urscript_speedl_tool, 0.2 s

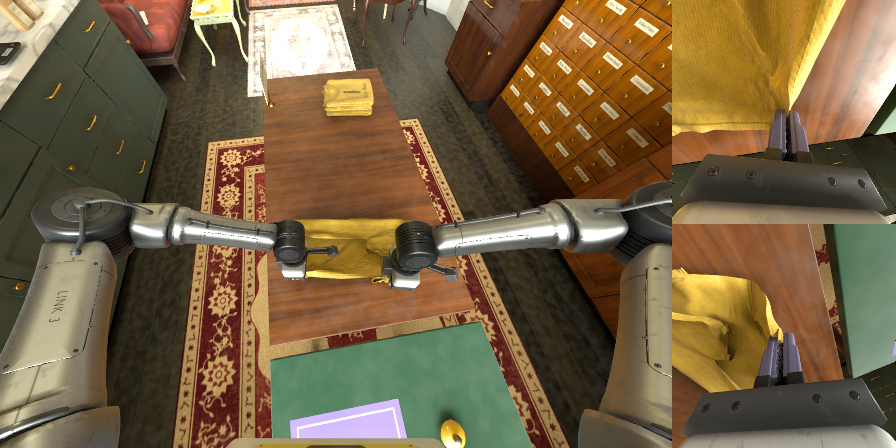R 155 581 124, 0 98 -17, -8 -17 -98, 4. L -106 650 161, 0 99 -17, -2 -17 -98, 3. Base. Head 0 64. Camera 695, 0 90 44, 100 0 0

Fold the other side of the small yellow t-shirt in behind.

speedl(in_tool([-0.010, -0.101, -0.070, -0.18, -0.01, -0.12]), a=5) # right
rq_move(246) # right
speedl(in_tool([-0.005, -0.036, -0.025, -0.18, 0.00, 0.00]), a=5) # left
rq_move(254) # left
set_base([0.000, 0.000, 0.00])
set_head([0.00, 0.00])
